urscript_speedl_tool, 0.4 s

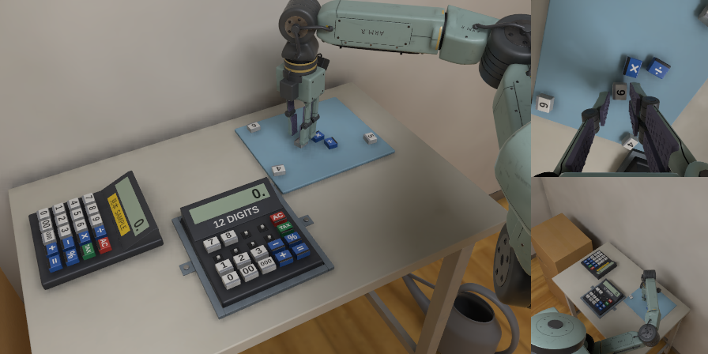R 45 641 857, 0 100 -1, 77 0 -64, 26. Base. Camera 1510, -3 67 74, 100 4 0

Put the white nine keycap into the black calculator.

speedl(in_tool([0.005, -0.001, 0.003, 0.00, 0.02, 0.03]), a=5)
rq_move(199)
set_base([0.000, 0.000, 0.000])
